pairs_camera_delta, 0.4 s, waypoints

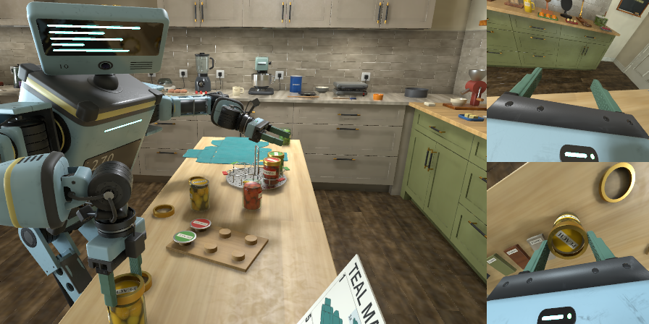R -229 236 662, -1 95 33, 27 -31 91, 72. L 136 -81 1184, 90 37 -22, -34 30 -89, 94. Base. Camera 553, 1 -95 -32

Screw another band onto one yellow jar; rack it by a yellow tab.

R: position x=+0 y=+4 z=+1 grip=-14 | L: position x=+0 y=+0 z=+0 rotation rx=+0.0 ry=+0.1 rz=+0.1
